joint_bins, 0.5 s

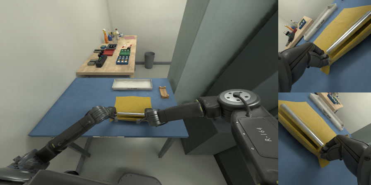R joints 86 17 -119 108 -146 64 -78, 466 15 38, 0 0 -100, 97 22 0, 0, tips 13 31 106, 20 41 105, 6 40 106, -8 34 50, -17 34 45. L joints 4 46 -24 126 19 -76 45, 441 238 38, 0 0 -100, -100 -5 0, 0, tips 14 -32 106, 22 -40 105, 7 -41 106, -8 -34 48, -18 -34 44. Torso joints 791. Base. Camera 134 14 605, 70 11 -70, 16 -99 0

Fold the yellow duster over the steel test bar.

130 125 130 114 136 119 118 0 128 128 128 128 128 128 128 128 128 127 129 127 128 129 127 140 124 126 117 134 128 122 0 128 128 128 128 128 128 128 128 128 127 127 127 128 128 128 128 128 128 128
